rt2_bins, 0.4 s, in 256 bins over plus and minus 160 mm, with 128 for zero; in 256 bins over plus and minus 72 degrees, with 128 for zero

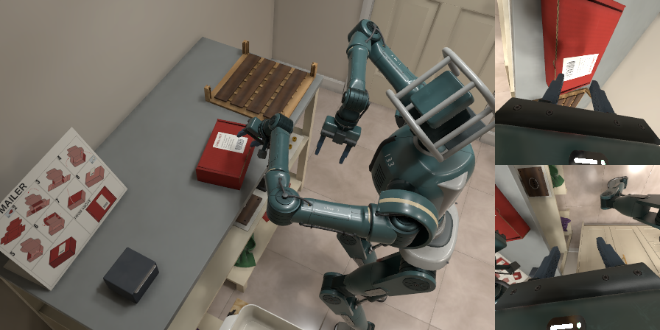R 293 3 230, 15 27 -95, -98 -5 -17, 70. L 588 -26 150, 62 -18 -76, 78 8 62, 49. Base. Camera 189 953 1365, 23 -57 -79, -93 -37 0

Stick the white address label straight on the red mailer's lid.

0 128 128 128 128 128 128 94 96 147 147 128 128 128 116 128 128 128
